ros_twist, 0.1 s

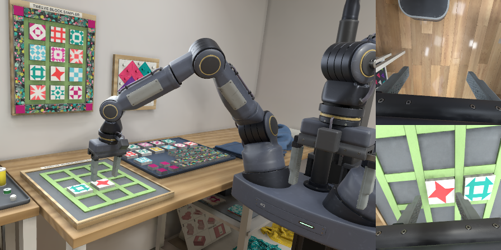R 495 -471 56, 1 -15 -99, 100 2 1, 64. L 415 163 229, 0 0 -100, 0 100 0, 110. Base. Camera 955 332 421, -70 -69 -19, -71 70 9

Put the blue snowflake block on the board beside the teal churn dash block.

right_twist: {linear: {x: -0.189, y: -0.106, z: 0.030}, angular: {x: 0.12, y: -0.04, z: 0.01}}
right_gripper: {position: 0.064}
left_twist: {linear: {x: 0.000, y: 0.000, z: 0.000}, angular: {x: 0.00, y: 0.00, z: 0.00}}
left_gripper: {position: 0.110}
cmd_vel: {linear: {x: 0.000, y: 0.000}, angular: {z: 0.00}}
